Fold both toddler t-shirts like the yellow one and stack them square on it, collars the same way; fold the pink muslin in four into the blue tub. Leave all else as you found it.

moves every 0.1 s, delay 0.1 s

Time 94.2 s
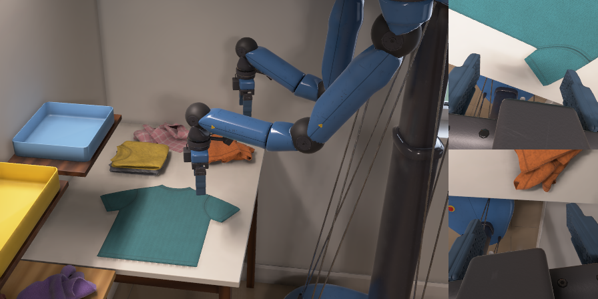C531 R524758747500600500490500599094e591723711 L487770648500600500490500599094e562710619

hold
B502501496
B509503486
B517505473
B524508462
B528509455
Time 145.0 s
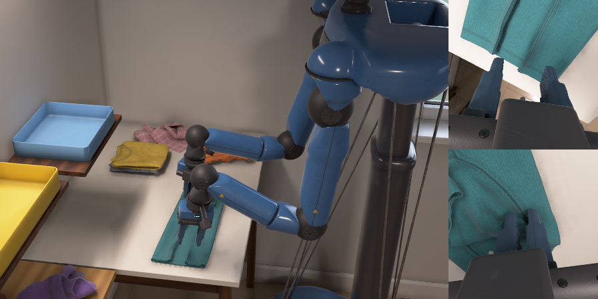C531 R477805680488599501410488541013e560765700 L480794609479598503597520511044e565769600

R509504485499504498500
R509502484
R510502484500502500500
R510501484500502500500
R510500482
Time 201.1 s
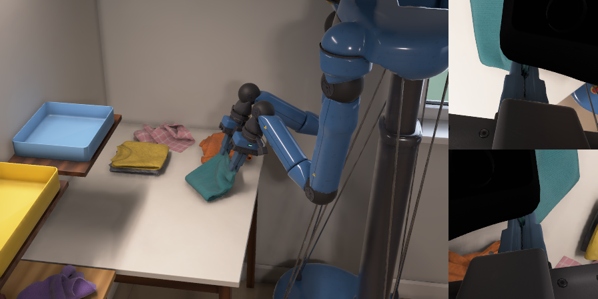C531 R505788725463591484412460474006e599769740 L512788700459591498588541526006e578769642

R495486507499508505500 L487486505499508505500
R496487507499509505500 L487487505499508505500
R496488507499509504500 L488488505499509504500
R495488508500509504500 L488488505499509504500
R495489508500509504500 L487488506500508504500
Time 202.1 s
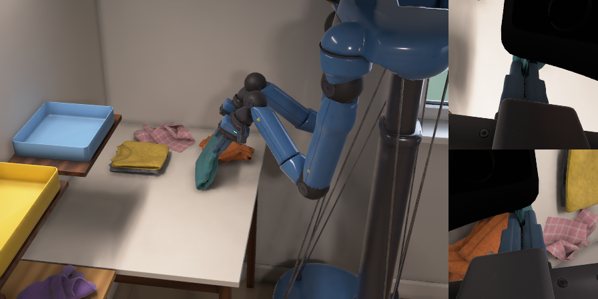C531 R499774734445583499417445506006e598769740 L497775707446583512583555494006e573767647

R496494506500507503500 L490493507500507504500
R497495505501506503500 L493496505500506503500
L496498502
hold
hold
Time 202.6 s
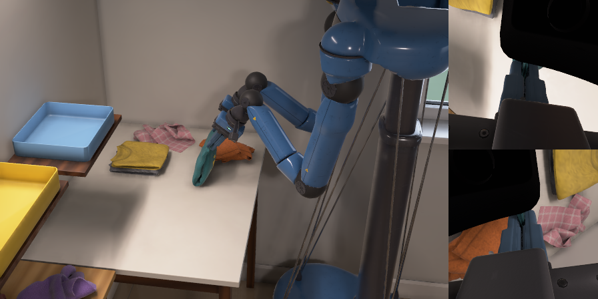C531 R498773736442581504420442512006e598769740 L494773709444581517580558488006e571767648

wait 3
R500498500 L501498500
R500492500e500493500 L501492500e501493500
R500485500e501484500 L500485500e501484499
R500478500e500479500 L500478500e500479500
R501474500e497479500 L500474500e499479502
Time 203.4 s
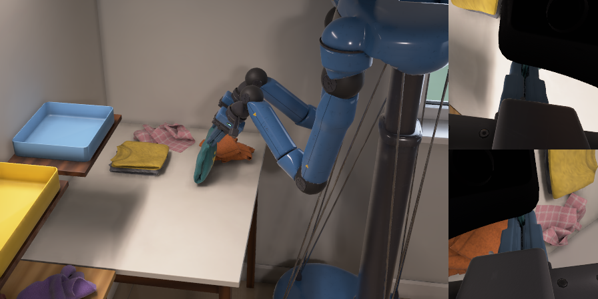C531 R498766736442581504420442512006e598763740 L494766709444581517580558488006e571761648

R501475500e497480500 L500475500e499479502
R500480500499500500490e499480500 L500479500e500480500
R500481500e500480500 L500480500e501480499
R500480500e500480500 L500480500e501480499
R500479500e500480500 L500480500e500480500
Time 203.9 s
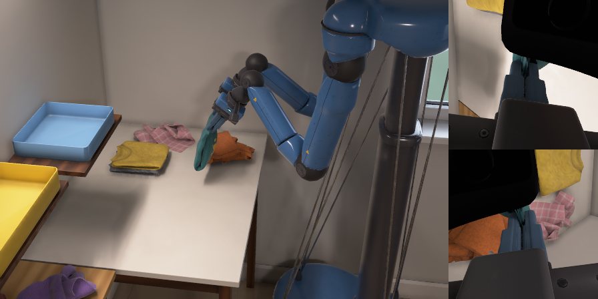C531 R498755736442581503420442512006e597754740 L494755710444581517580558488006e571752649

R501480500e500480500 L500480500e501480499
R501482500e502480500 L500482500e502480498
R500488500e505482500 L500488500e503483496
hold
hold
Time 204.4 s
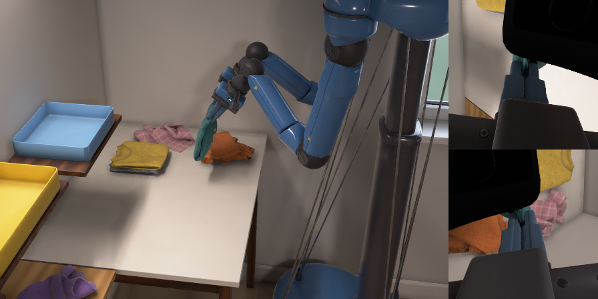C531 R498746736442581503420442512006e598743740 L494746710444581517580558488006e571741648

hold
L500498500
hold
hold
hold
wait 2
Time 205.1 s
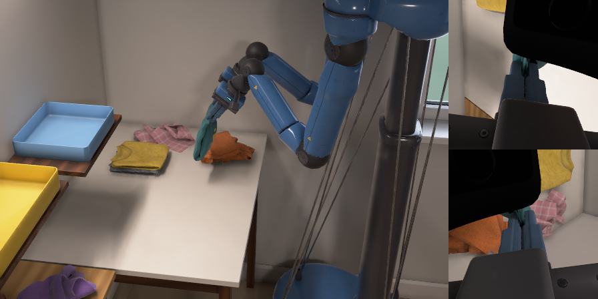C531 R498746736442581503420442512006e598743740 L494746710444581517580558488006e571741648

hold
hold
hold
hold
hold
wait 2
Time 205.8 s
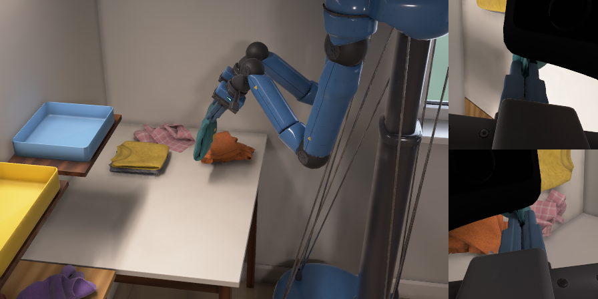C531 R498746736442581503420442512006e598743740 L494746710444581517580558488006e571741648

hold
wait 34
B501500500
B505499500
B511496500
B518494500
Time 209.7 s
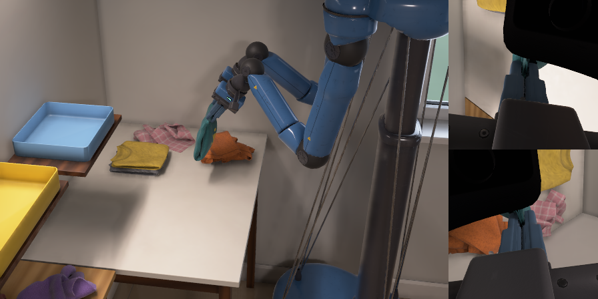C531 R497746736442581503420442512006e596743741 L493746710444581517580558488006e569741649

B525493501
B530491501
B533490500
B535490500
B535490501
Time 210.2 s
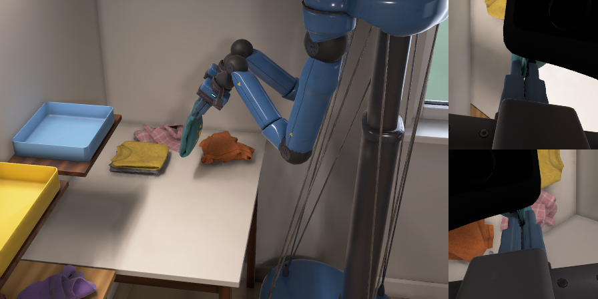C531 R483746742442581503420442512006e584743747 L480746716444581517580558488006e557741655

B533490501
B531490500
B527491500
B522493501
B516496501
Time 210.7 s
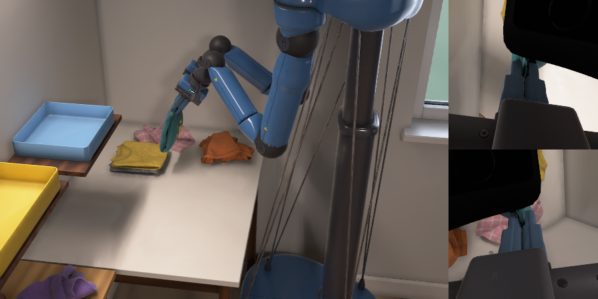C531 R466746750442581503419442512006e567743755 L462746724444581517581558488006e540741663

B509498500
hold
hold
hold
hold
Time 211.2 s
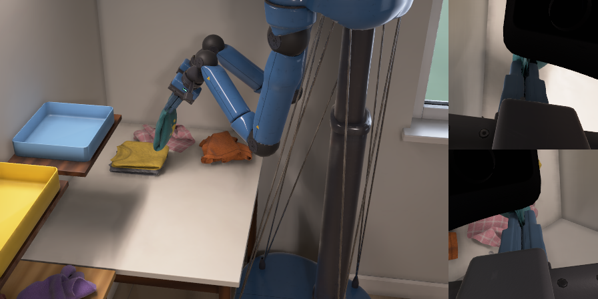C531 R462746752442581503419442512006e563743757 L458746726444581517580558488006e536741665

hold
hold
hold
hold
hold
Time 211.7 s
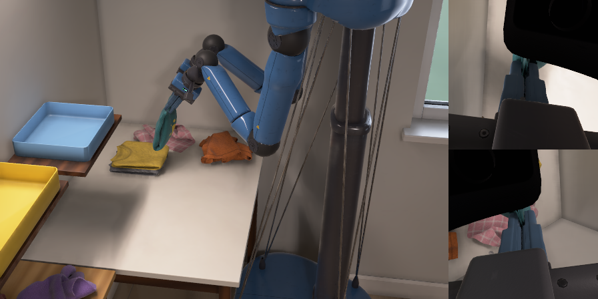C531 R462746752442581503419442512006e563743757 L458746726444581516580558488006e536741665

hold
hold
hold
hold
R500501500 L500501500
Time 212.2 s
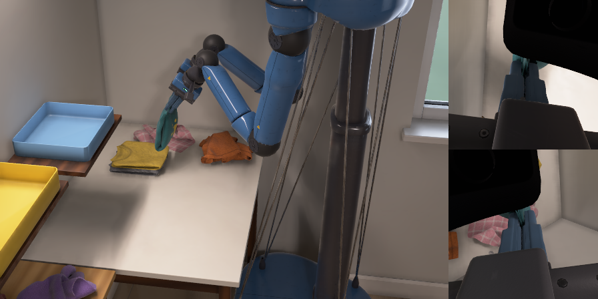C531 R462746752442581503420442512006e563743757 L458746726444581516580558488006e536741665

R501507500e500508500 L501507500e500508500
R501516500e500517500 L501516500e500517500
R500522500e501521500 L500522500e500521499
R499525500e503520500 L499525500e502521498
R500523500e502520500 L500523500e501520498
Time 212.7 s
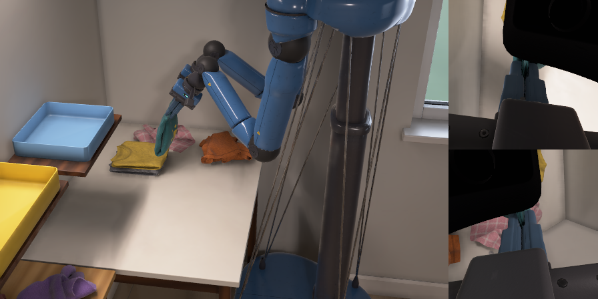C531 R462753752442581503420442512006e563749757 L459753726444581517580558488006e536747665

R500520500e501520500 L500520499e501520499
R501517500e499520500 L500517500e499520501
R501510500e496517500 L501510500e498517503
hold
hold
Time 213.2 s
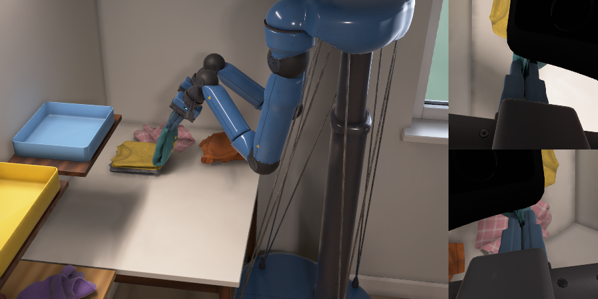C531 R462763752442581503420442512006e563760757 L459763726444581517580558488006e536758665

hold
hold
hold
hold
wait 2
R496500501500500499500 L496500501500500499500
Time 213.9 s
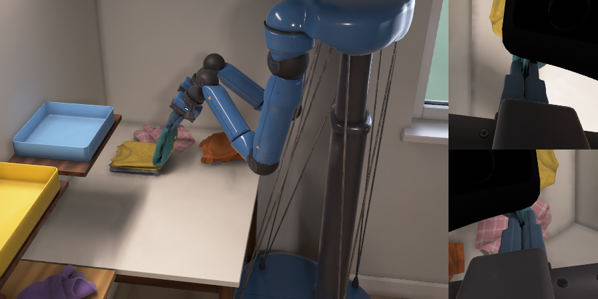C531 R462763752442581503420442512006e563760757 L459763726444581516580558488006e536758665

R492501502 L491501502
R486503503500501498500 L486503503500501498500
R482504504500501497500 L482504504500501497500
R478505505499500496500 L477505505499500495500
R475506505499500495500 L475507505499500494500
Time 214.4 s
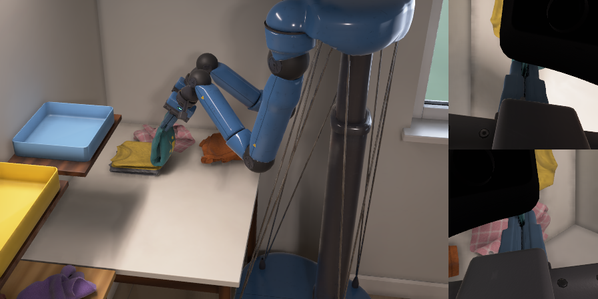C531 R457764753445583503418445512006e556759756 L453764727447583517582556488006e532757668

R473508505499501494500 L473508505499501494500
R473509505499501493500 L473509504499501494500
R475509505499500493500 L475509503499500493500
R478509504499500494500 L479510503499500493500
R481511503499500494500 L482510503499500494500
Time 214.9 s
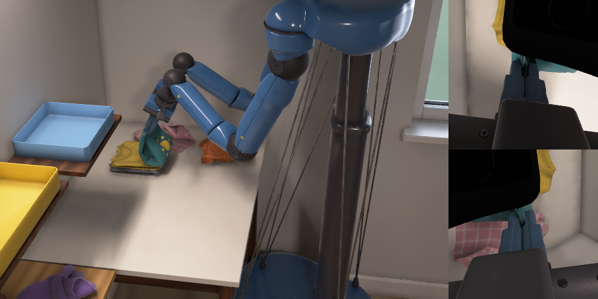C531 R442769756455589502411456513005e538756756 L438769730458589515589544486006e519751675

R484511502499500494500 L483511503499500494500
R484512502499500494500 L483512502499500494500
R483514503499500493500 L483514502499500494500
R481518503499500492500 L481518503499500492500
R479520503498500491500 L479521503499500491500
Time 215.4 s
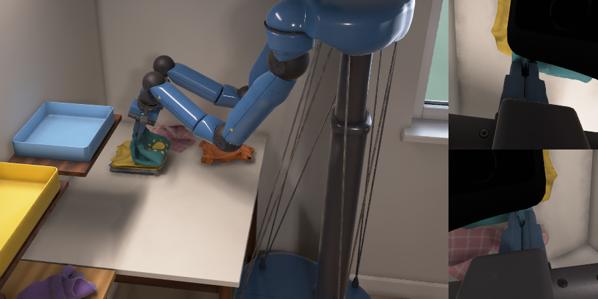C531 R432776757467594500406467514005e525751757 L428776731469594513593533486006e508745679

R481521503498500491500 L481521503499500491500
R485520503499500492500 L485520503499500492500
R488518502499500494500 L488518502499500494500
R491515501499500496500 L491515501499500496500
R493514501500500497500 L493513501499500497500
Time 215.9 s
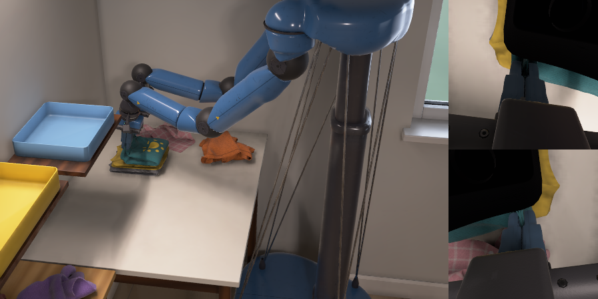C531 R422789759483599497402484515005e510742759 L418789733485598511598516485006e494733684

R495513501500500497500 L495512501500500497500
R496509500499500497500 L497510500500500497500
R499507500499500497500 L498507500500500497500
L500503500
hold
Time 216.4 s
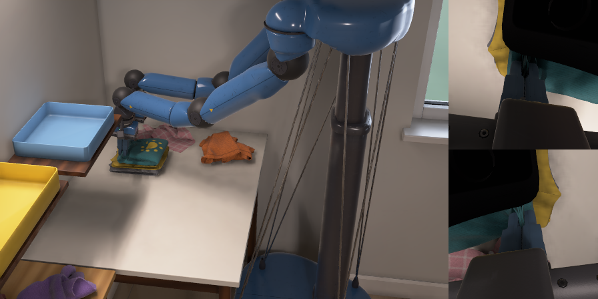C531 R419794759489599496402489515005e506738759 L415794733491599511598510485006e489728686

hold
hold
R498501500501500500510 L498500500499500500504
R496501501501500500523 L496500501499500501522
R494499501 L494500501
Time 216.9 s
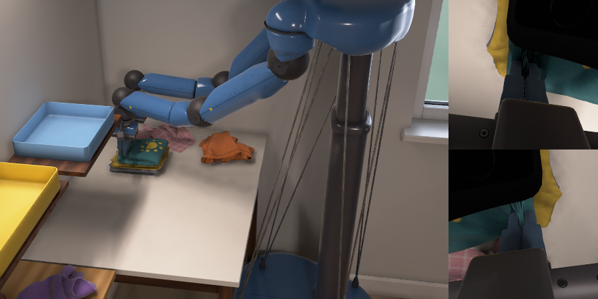C531 R419794759488599497402489515005e506738759 L415794733491599510598511485006e489727686

R493498501500501501538 L492499501500501501528
R491498502500501503500 L490498501500501502500
R490498502501500503528 L490497502500500503510
R491497501501500502500 L491497502
R493498500500500502500 L493498501501500502500
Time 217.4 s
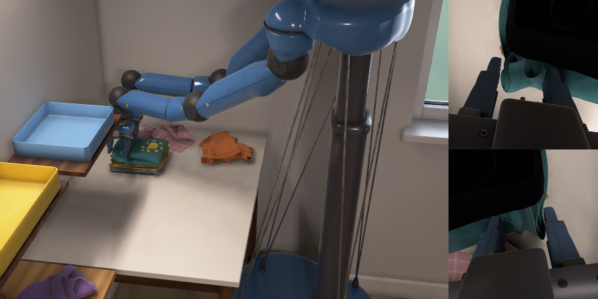C531 R415794760486599498402486515052e503736759 L411794734488599510598514485052e486723688

hold
hold
R500499500
hold
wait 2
R498500501500500501496 L497500500500500501497
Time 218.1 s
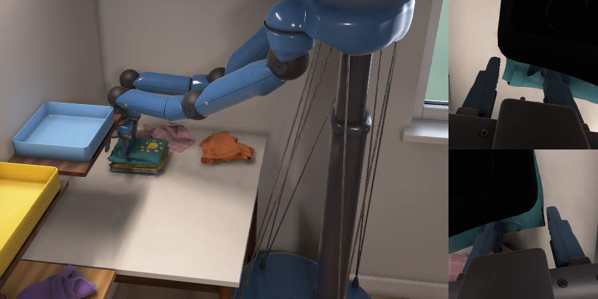C531 R413793760484599498402485515052e502735759 L409794734486598511598516485052e485722688

R495500501500500502489 L495500501500500502500
R493500501501500503500 L493499501500499503500
R491500502501499504487 L491499502501499503500
R490500502500499504500 L490499502501500503488
R490500502500500503496 L490500501501500504485
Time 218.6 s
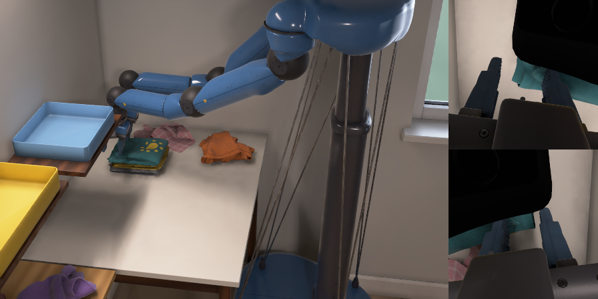C531 R409794761479598498403479514037e501735759 L405793735482598511597520486042e484720688

R491500501501500503500 L491501501501500504500
R491500501501500504500 L491501501500500503497
R493500501501500504500 L492500501500500503500
R495499501500500503500 L495499501501500503503
R498495500500500502500 L498496501500500502500
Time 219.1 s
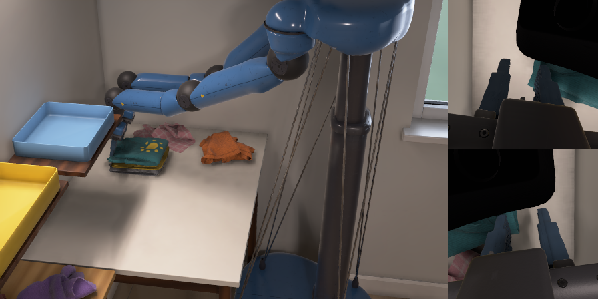C531 R404794762473596499405473514033e500733759 L400794735475596512595527486031e482716689

R500490500500500502505 L500490501500500502507
R502485500 L502484500
R503481500500500501507 L503481499
R503481499 L503482499
R503486499 L503486500500500501500
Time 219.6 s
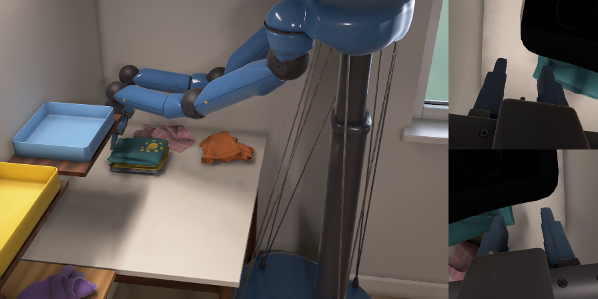C531 R405787762470595499405471514040e502735759 L400786735473595513595529486038e485721688

R501492500 L502492500
L501497500500500500503
hold
hold
hold
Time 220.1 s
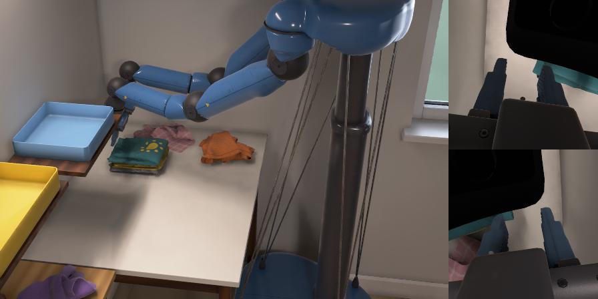C531 R405784761470596499405471514040e502735759 L401784735473595513595529486039e486724687

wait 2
R501498500 L500498500
R501494500e500494499 L500494500e500493500
R500487500e500486499 L500487500e500486500
R500481500e500481499 L500481500e500481500
R501476500e500480499 L501476499e500481500
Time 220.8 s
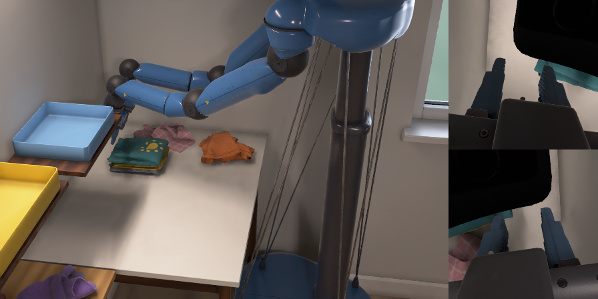C531 R405781762470596499405471514040e502732759 L401781735473595513595529486041e486721687

R501474500e500479499 L501474499e500480500
R500476500e500479499 L501477500e500480500
R500479500e500480499 L500479500e500480500
R500481500e500480499 L500480500e500480500
R500481500e500480499 L500480500e500480500
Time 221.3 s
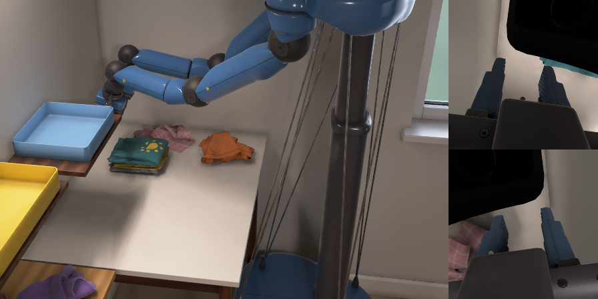C531 R405768761470595499405471514040e502721759 L401768735473595513595529486041e486710687

R501480500e500480499 L500481500e500480500
R501480499e500480499 L500481500e500480500
R501480499e500480499 L501480500e500480500
R500480500e500480500 L501479500e500480500
R500480500e500480500 L500480500e500480500
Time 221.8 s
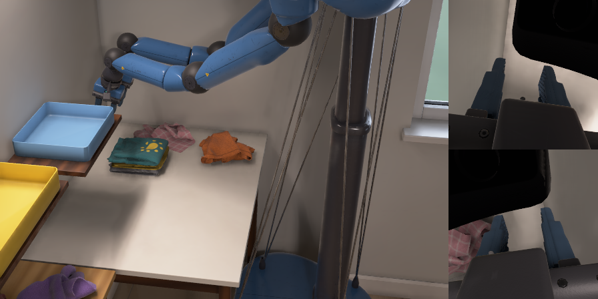C531 R405757761470596499405471514040e502710759 L401757735473595513595529486041e486698687

R500481500e500480500 L500481500e500480500
R500485500e500480500 L500485500e500480500
R500491500e501486500 L500491500e500485500
hold
hold
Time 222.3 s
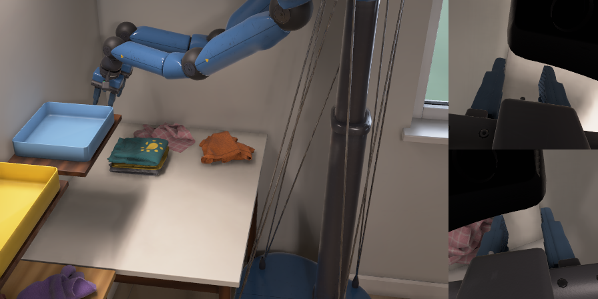C531 R405748761470595499405471514040e502699759 L401748735473595513595529486041e486688687

L500499500
hold
hold
B498500500
R501499500 B488502500
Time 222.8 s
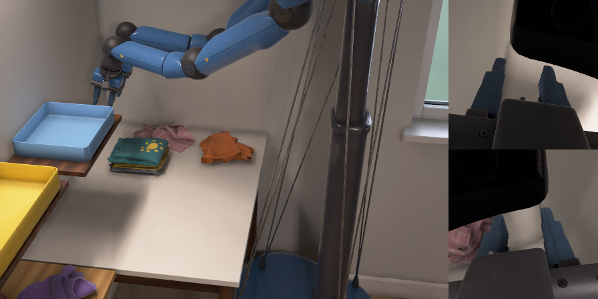C531 R405748761470596499405471514040e502699759 L401748735473595513595529486041e486688687

B474505500
B460508500
R507493497501500501500 B451509499
B447510499
B448509500
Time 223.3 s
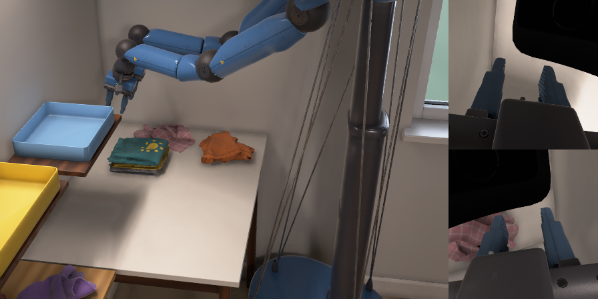C531 R420749757471596499405471514040e518699754 L416749730473596512595528486041e502688682

B455508500
B466506500
B480504500
hold
hold
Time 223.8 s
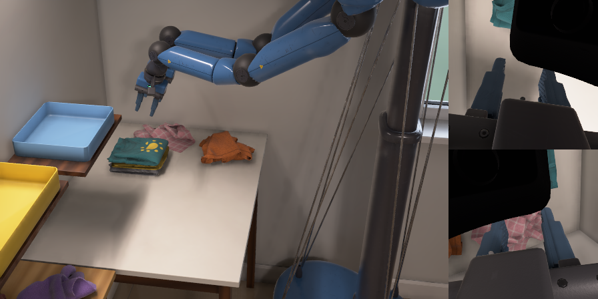C531 R443747749470595500406470514040e539699747 L439747723472595513594530486041e523688675

hold
hold
hold
hold
hold
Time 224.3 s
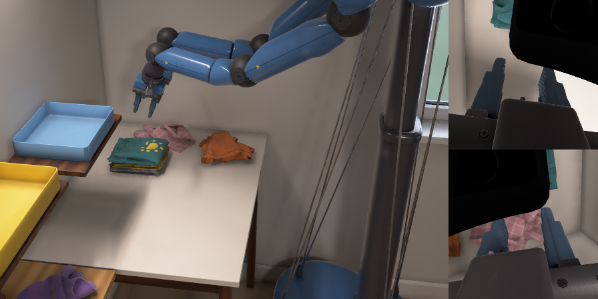C531 R441748749471596499405471514040e539699747 L437748723473595513595529486041e523688675

hold
hold
hold
R507501502499504500503 L506502500501500499500
R515502504498509499506 L514504500502500499503
